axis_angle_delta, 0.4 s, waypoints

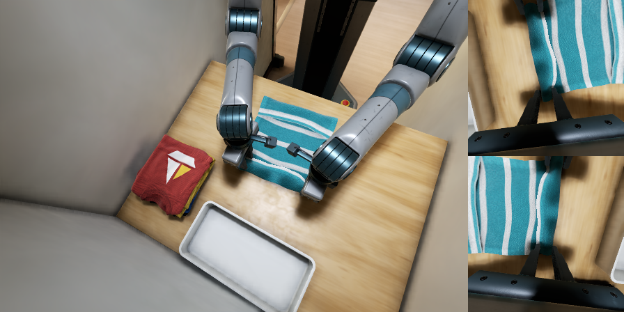R 573 -152 54, 3 3 -100, 99 -15 2, 30. L 599 51 55, 1 -5 -100, -99 15 -2, 30. Camera 789 -23 812, -27 -21 -94, -31 94 -12

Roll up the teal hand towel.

right position: 1.8 -0.3 -2.6; rotation: 0.15 0.99 0.00 10.9
left position: 1.9 -0.1 -2.5; rotation: 0.14 0.99 0.00 10.7
